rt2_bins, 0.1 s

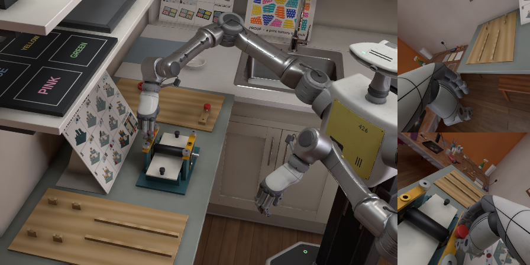R 635 -465 148, 0 -1 -100, 70 72 -1, 26, tips 15 30 134, 26 73 136, 7 71 135, -11 43 71. L 527 57 183, 0 -1 -100, -100 2 0, 30, tips 15 -28 134, 25 -74 135, 7 -73 135, -11 -74 131. Base. Camera 1345 787 1235, -48 -64 -60, -83 56 6

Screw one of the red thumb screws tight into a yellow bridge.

0 128 128 128 129 128 119 235 129 135 126 128 125 126 128 125 126 128 128 126 128 128 128 128 128 128 182 128 128 128 128 128 128 128 128 128 128 128 128 128 128 128
